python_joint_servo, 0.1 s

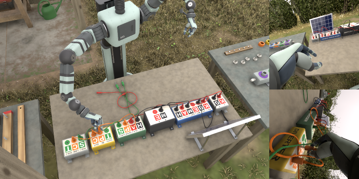R joints 117 55 -7 70 -50 -14 -110, 578 -484 99, 70 -19 -69, 41 89 18, 4, tips 12 27 104, 14 50 106, 6 38 52, -9 36 46. L joints 160 17 -73 126 -70 -22 -21, 346 373 255, 6 -54 -84, -99 -12 0, 14, tips 13 -21 104, 13 -58 105, 5 -37 62, -8 -34 56. Torso joints 713. Base. Camera 1137 -600 1238, -49 32 -81, 55 83 0
right.servo_j([2.036, 0.965, -0.129, 1.216, -0.878, -0.252, -1.928])
right.gripper.move(0.004)
right.move_thumb(0.012, 0.027, 0.104)
right.move_index(0.014, 0.050, 0.106)
right.move_middle(0.006, 0.038, 0.052)
right.move_ring(-0.009, 0.036, 0.046)
left.servo_j([2.789, 0.295, -1.269, 2.201, -1.226, -0.388, -0.361])
left.gripper.move(0.014)
left.move_thumb(0.013, -0.021, 0.104)
left.move_index(0.013, -0.058, 0.105)
left.move_middle(0.005, -0.037, 0.062)
left.move_ring(-0.008, -0.034, 0.056)
torso.move(0.713)
base.move(0.000, 0.000, 0.000)

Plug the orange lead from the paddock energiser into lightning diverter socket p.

right.servo_j([2.003, 0.978, -0.100, 1.190, -0.892, -0.266, -1.911])
right.gripper.move(0.000)
right.move_thumb(0.014, 0.040, 0.100)
right.move_index(0.016, 0.038, 0.101)
left.move_thumb(0.013, -0.020, 0.104)
left.move_ring(-0.008, -0.034, 0.055)
